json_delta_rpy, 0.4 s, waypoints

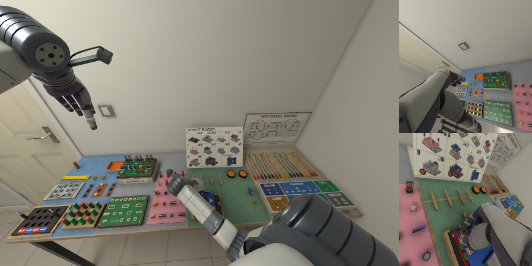R 468 -285 92, 1 1 -100, 9 -100 0, 4, tips 15 34 124, 16 60 126, 6 44 68, -10 40 60, -21 39 54. L 615 -7 589, 0 0 -100, -100 0 0, 96, tips 15 12 123, 21 -106 124, 4 -106 125, -13 -107 122, -28 -104 102. Base. Camera 122 -52 787, 65 -50 -57, -61 -80 0

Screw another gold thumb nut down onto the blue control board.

{"right": {"position": {"x": -1.3, "y": -1.0, "z": 0.4}, "rotation": {"roll": -0.1, "pitch": 0.1, "yaw": 43.7}, "grip": 0.11, "thumb": {"thumb_x": 0.9, "thumb_y": -5.2, "thumb_z": 0.4}, "index": {"index_x": -1.1, "index_y": 3.9, "index_z": 0.3}, "middle": {"middle_x": 0.0, "middle_y": 0.0, "middle_z": 1.5}, "ring": {"ring_x": 0.2, "ring_y": 0.1, "ring_z": 1.6}, "little": {"little_x": 0.1, "little_y": -0.1, "little_z": 1.5}}, "left": {"position": {"x": -1.3, "y": -0.8, "z": 0.6}}, "base": {"forward": 0.2, "left": 0.1, "turn_left": 0.0}}
